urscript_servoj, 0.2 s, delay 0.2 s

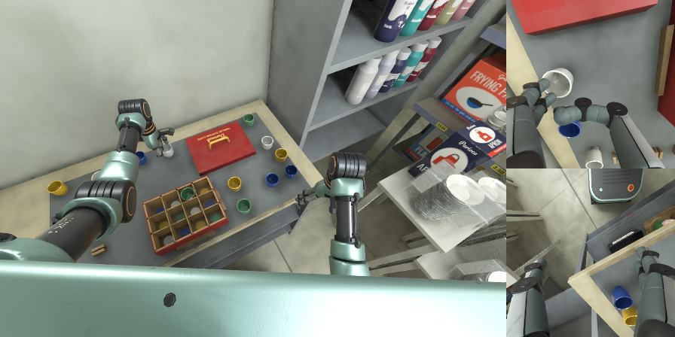R joints -1 -5 112 -6 -111 -92, 401 -216 972, 0 0 -100, 0 100 0, 126, tips 0 -75 146, 12 74 147, -12 74 147. L joints 37 16 52 13 -90 5, 593 388 952, 0 0 -100, -97 -26 0, 20, tips 0 -26 100, 12 -67 146, -12 -60 146. Torso joints 892. Base. Camera 122 4 1639, 52 2 -85, 4 -100 0
servoj([-0.0194, -0.0924, 1.9572, -0.0979, -1.9354, -1.6075]) # right
rq_move(0) # right
set_thumb([0.000, -0.075, 0.146]) # right
set_index([0.012, 0.074, 0.147]) # right
set_middle([-0.012, 0.074, 0.147]) # right
servoj([0.6502, 0.2823, 0.9094, 0.2250, -1.5755, 0.0926]) # left
rq_move(215) # left
set_thumb([0.000, -0.026, 0.100]) # left
set_index([0.012, -0.067, 0.146]) # left
set_middle([-0.012, -0.060, 0.146]) # left
set_torso([0.892])
set_base([0.000, 0.000, 0.0000])

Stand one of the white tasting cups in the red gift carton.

servoj([0.6736, 0.2693, 0.7684, 0.2123, -1.4582, 0.0706]) # left
rq_move(214) # left
set_thumb([0.000, -0.025, 0.098]) # left
set_middle([-0.012, -0.059, 0.146]) # left
set_base([0.000, 0.000, -0.0001])
